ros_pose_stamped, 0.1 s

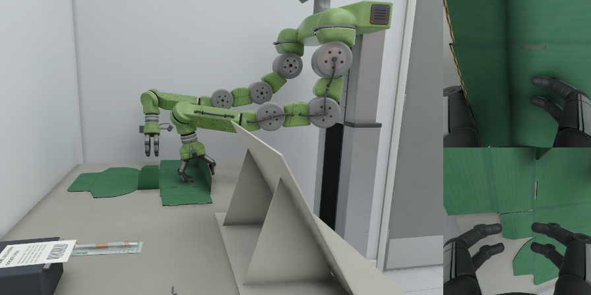R 672 -178 47, 0 28 -96, -1 96 28, 43, tips 18 -30 131, 18 29 131, -18 30 130, -18 -30 131. L 490 53 7, -24 0 -97, 97 0 -24, 43, tips 18 29 130, 18 -30 130, -18 -29 130, -18 30 130. Base. Camera 605 1213 364, -16 -97 -20, -99 16 1
right_pose: {position: {x: 0.6723, y: -0.1779, z: 0.0469}, orientation: {x: -0.003, y: 0.990, z: 0.140, w: 0.002}}
right_gripper: {position: 0.0431}
right_thumb: {thumb_x: 0.0182, thumb_y: -0.0296, thumb_z: 0.1307}
right_index: {index_x: 0.0184, index_y: 0.0294, index_z: 0.1306}
right_middle: {middle_x: -0.0184, middle_y: 0.0296, middle_z: 0.1304}
right_ring: {ring_x: -0.0184, ring_y: -0.0295, ring_z: 0.1306}
left_pose: {position: {x: 0.4901, y: 0.0532, z: 0.0073}, orientation: {x: -0.702, y: -0.702, z: 0.087, w: 0.085}}
left_gripper: {position: 0.0428}
left_thumb: {thumb_x: 0.0183, thumb_y: 0.0289, thumb_z: 0.1302}
left_index: {index_x: 0.0184, index_y: -0.0300, index_z: 0.1304}
left_middle: {middle_x: -0.0184, middle_y: -0.0294, middle_z: 0.1303}
left_ring: {ring_x: -0.0184, ring_y: 0.0303, ring_z: 0.1303}
base: {forward: 0.0000, left: 0.0000, turn_left: 0.000}

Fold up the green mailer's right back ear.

right_pose: {position: {x: 0.6740, y: -0.1845, z: 0.0240}, orientation: {x: -0.003, y: 0.990, z: 0.140, w: 0.001}}
right_gripper: {position: 0.0434}
right_thumb: {thumb_x: 0.0183, thumb_y: -0.0299, thumb_z: 0.1309}
right_index: {index_x: 0.0184, index_y: 0.0301, index_z: 0.1307}
right_middle: {middle_x: -0.0184, middle_y: 0.0293, middle_z: 0.1308}
right_ring: {ring_x: -0.0184, ring_y: -0.0298, ring_z: 0.1307}
left_pose: {position: {x: 0.4837, y: 0.0552, z: -0.0114}, orientation: {x: -0.699, y: -0.698, z: 0.107, w: 0.110}}
left_gripper: {position: 0.0392}
left_thumb: {thumb_x: 0.0178, thumb_y: 0.0299, thumb_z: 0.1322}
left_index: {index_x: 0.0184, index_y: -0.0247, index_z: 0.1286}
left_middle: {middle_x: -0.0184, middle_y: -0.0264, middle_z: 0.1303}
left_ring: {ring_x: -0.0184, ring_y: 0.0422, ring_z: 0.1373}
base: {forward: 0.0001, left: 0.0000, turn_left: 0.000}
